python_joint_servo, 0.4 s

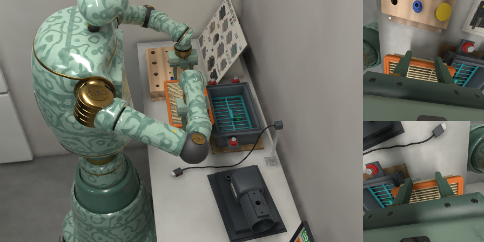R joints 76 24 -87 116 110 -116 37, 362 -60 163, 1 -3 -100, -100 -5 0, 50. L joints 45 48 -51 130 116 -140 33, 348 219 164, 0 3 -100, 100 5 0, 50. Torso joints 363. Base. Camera 245 -1229 1397, 4 70 -72, 100 -7 -1
right.servo_j([1.332, 0.419, -1.522, 2.020, 1.924, -2.030, 0.642])
right.gripper.move(0.050)
left.servo_j([0.780, 0.834, -0.886, 2.273, 2.032, -2.449, 0.582])
left.gripper.move(0.050)
torso.move(0.363)
base.move(0.000, 0.000, 0.000)

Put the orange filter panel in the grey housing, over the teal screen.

right.servo_j([1.365, 0.351, -1.417, 1.739, 1.970, -2.036, 0.411])
left.servo_j([0.934, 0.725, -0.870, 1.995, 2.080, -2.454, 0.428])
